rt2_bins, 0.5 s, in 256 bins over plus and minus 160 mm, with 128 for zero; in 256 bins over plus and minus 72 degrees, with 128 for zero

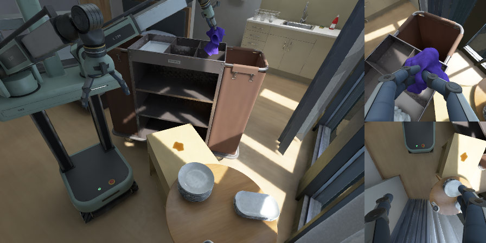R 547 66 1232, 0 0 -100, 0 100 0, 126, tips 0 -75 146, 12 74 147, -12 74 147. L 287 904 1308, 13 56 -82, 92 -38 -12, 3, tips 0 0 143, 12 -17 145, -12 -23 145. Camera 1126 -103 1594, -56 52 -64, 65 76 6

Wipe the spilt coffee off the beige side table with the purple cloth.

0 128 128 128 128 128 128 0 128 128 128 128 128 128 128 128 128 161 40 120 110 134 116 255 128 128 128 128 128 128 128 128 128
